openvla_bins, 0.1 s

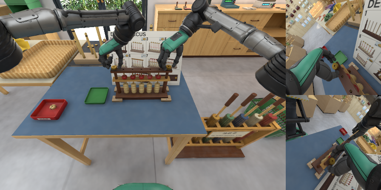R 119 -133 505, 0 69 73, -93 27 -26, 35, tips 15 22 124, 24 71 125, 6 72 125, -10 40 66, -22 39 59. L -132 -133 504, -1 67 74, 98 14 -11, 35, tips 15 -22 124, 23 -72 125, 6 -72 125, -10 -40 66, -21 -39 60. Base. Camera 476, 0 -68 -74

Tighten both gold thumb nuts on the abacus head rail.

128 128 128 128 128 128 80 129 131 128 128 126 128 128 125 128 128 128 128 128 128 128 128 128 128 128 128 128 82 128 126 128 128 132 129 128 130 128 128 128 128 128 128 128 128 128 128
